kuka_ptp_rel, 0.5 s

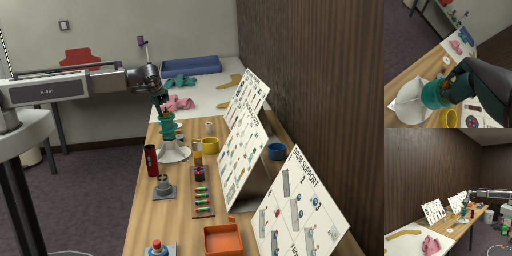R joints -35 88 112 39 -76 -88, 497 450 978, 10 9 -99, -41 91 4, 4, tips 15 32 121, 16 67 123, 7 33 74, -7 29 67, -17 31 59. Torso joints 696. Base. Camera 1253 -1065 1555, -35 86 -37, 94 33 -10

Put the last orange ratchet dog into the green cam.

PTP_REL {A1 2.13, A2 4.87, A3 -6.7, A4 -1.49, A5 -1.77, A6 6.51}
GRIP(14.0)
SET_thumb({thumb_x -0.1, thumb_y -6.8, thumb_z 0.0})
SET_index({index_x -0.9, index_y 4.2, index_z 0.0})
SET_middle({middle_x 0.1, middle_y 2.4, middle_z 7.6})
SET_ring({ring_x -0.7, ring_y 1.0, ring_z 5.0})
SET_little({little_x -1.0, little_y 1.1, little_z 6.4})
